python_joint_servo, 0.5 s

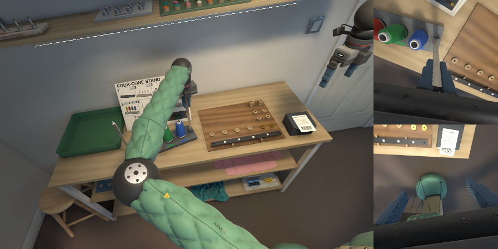R joints 148 49 -119 118 -51 90 -120, 580 -212 424, 0 0 -100, 0 -100 0, 110. L joints 110 38 -106 79 106 -89 37, 919 255 238, 0 0 -100, -4 -100 0, 12. Torso joints 574. Base. Camera 271 464 855, 64 -19 -75, -39 -91 -11
right.servo_j([2.578, 0.852, -2.080, 2.062, -0.895, 1.564, -2.102])
right.gripper.move(0.110)
left.servo_j([1.917, 0.655, -1.846, 1.378, 1.843, -1.559, 0.645])
left.gripper.move(0.012)
torso.move(0.574)
base.move(0.000, 0.000, 0.000)

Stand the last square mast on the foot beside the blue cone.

left.servo_j([1.907, 0.657, -1.850, 1.386, 1.836, -1.546, 0.649])
left.gripper.move(0.000)
